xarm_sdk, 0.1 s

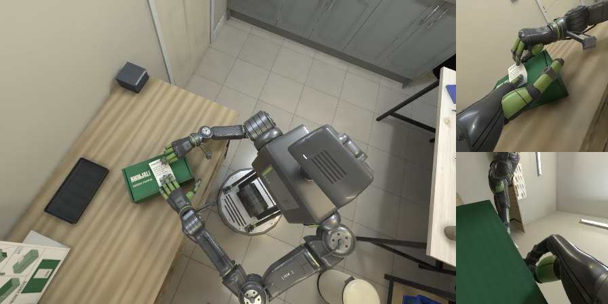R 405 -354 973, 93 -15 -33, 36 43 83, 0, tips 15 41 124, 24 52 125, 8 50 125, -10 43 56, -22 42 51. L 411 -193 902, 1 -22 -97, -12 97 -22, 82, tips 115 -55 47, 27 -147 92, 4 -156 99, -17 -146 97, -40 -123 85. Base. Camera 362 -26 1885, -23 -23 -94, -86 51 9
right.set_servo_cartesian([404.5, -353.6, 973.2, 111.6, 26.9, 90.9])
right.set_gripper_position(0)
right.move_thumb(15.4, 41.1, 123.7)
right.move_index(24.1, 52.1, 124.9)
right.move_middle(8.4, 50.5, 124.8)
right.move_ring(-10.0, 43.1, 56.0)
right.move_little(-22.1, 42.3, 50.8)
left.set_servo_cartesian([410.9, -193.3, 901.6, -167.2, -1.2, -172.9])
left.set_gripper_position(726)
left.move_thumb(115.3, -54.8, 46.9)
left.move_index(27.0, -147.5, 92.0)
left.move_middle(4.4, -156.2, 98.9)
left.move_ring(-17.5, -145.6, 97.0)
left.move_little(-40.0, -122.6, 85.2)
base.move(0.0, 0.0, 0.0)

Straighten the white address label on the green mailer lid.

right.set_servo_cartesian([404.5, -353.8, 973.1, 111.7, 26.9, 90.9])
right.move_thumb(14.3, 60.1, 115.7)
right.move_index(22.0, 44.4, 121.8)
right.move_middle(5.3, 39.3, 118.6)
right.move_ring(-10.2, 43.0, 55.9)
right.move_little(-21.6, 41.8, 51.1)
left.set_servo_cartesian([410.3, -190.8, 893.6, -169.7, -1.7, -172.8])
left.set_gripper_position(714)
left.move_thumb(115.3, -54.8, 46.5)
left.move_index(26.9, -147.5, 91.0)
left.move_middle(1.4, -156.2, 98.9)
left.move_ring(-17.5, -149.6, 92.0)
left.move_little(-40.1, -122.6, 85.2)
base.move(0.0, -0.1, 0.0)
